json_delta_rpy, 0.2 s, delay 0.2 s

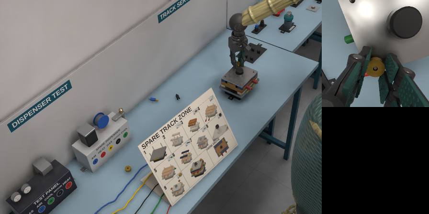R 758 -230 127, -1 0 -100, 41 91 0, 23. Base. Camera -333 953 1440, 60 -38 -70, -62 -78 -11

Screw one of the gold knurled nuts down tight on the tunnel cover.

{"arm": {"grip": 0.16}}
